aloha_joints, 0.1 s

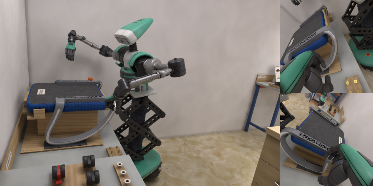R joints 90 73 -56 85 120 -99 -60, 470 -369 420, -1 0 -100, 16 99 0, 56, tips 15 12 124, 21 82 125, 4 82 125, -13 83 121, -28 84 110. L joints 72 117 -79 116 135 -67 -90, 295 417 245, 1 -1 -100, -25 97 -1, 13, tips 17 -26 106, 18 -65 107, 6 -43 74, -10 -40 66, -21 -39 59. Torso joints 203. Base. Camera 612 1533 739, -37 -88 -30, -93 35 10
[1.253, 2.039, -1.373, 2.032, 2.359, -1.166, -1.577, 0.14, 0.017, -0.026, 0.106, 0.018, -0.065, 0.107, 0.006, -0.043, 0.074, -0.010, -0.040, 0.066, -0.021, -0.039, 0.059, 1.574, 1.280, -0.969, 1.478, 2.092, -1.735, -1.055, 0.58, 0.015, 0.012, 0.124, 0.021, 0.082, 0.125, 0.004, 0.082, 0.125, -0.013, 0.083, 0.121, -0.028, 0.084, 0.110, 0.203, 0.000, 0.000, 0.000]

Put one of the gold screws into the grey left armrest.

[1.236, 2.013, -1.494, 1.913, 2.374, -1.145, -1.745, 0.10, 0.018, -0.028, 0.106, 0.018, -0.064, 0.107, 0.006, -0.044, 0.074, -0.010, -0.040, 0.065, -0.021, -0.039, 0.060, 1.574, 1.278, -0.970, 1.478, 2.090, -1.735, -1.054, 0.58, 0.015, 0.012, 0.124, 0.021, 0.082, 0.125, 0.004, 0.082, 0.125, -0.013, 0.083, 0.121, -0.028, 0.084, 0.110, 0.203, 0.000, 0.000, 0.000]
